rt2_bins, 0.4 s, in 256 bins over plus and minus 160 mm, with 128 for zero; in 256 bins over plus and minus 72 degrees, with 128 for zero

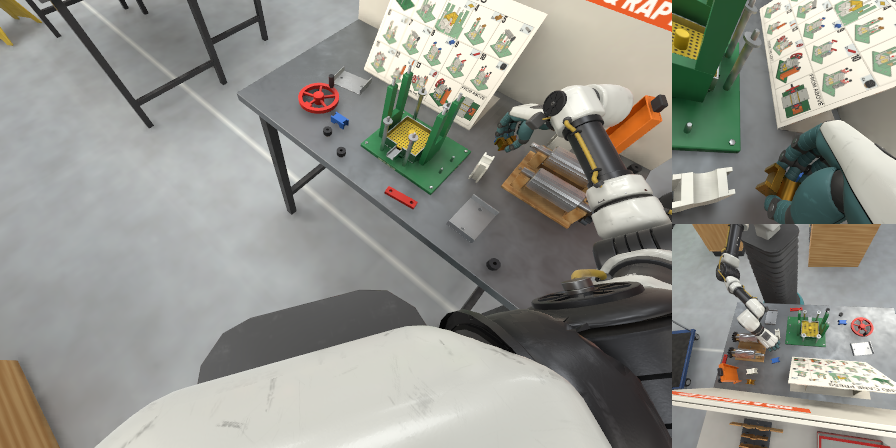R 471 -588 76, 0 0 -100, 100 1 0, 21, tips 16 29 124, 21 65 125, 4 65 125, -12 64 122, -28 63 109. Base. Camera 69 -23 637, 44 -12 -89, -25 -97 0

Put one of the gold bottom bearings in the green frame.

0 145 153 199 128 128 137 240 128 128 128 128 128 128 128 128 128 128 128 128 128 128 128 128 128 128
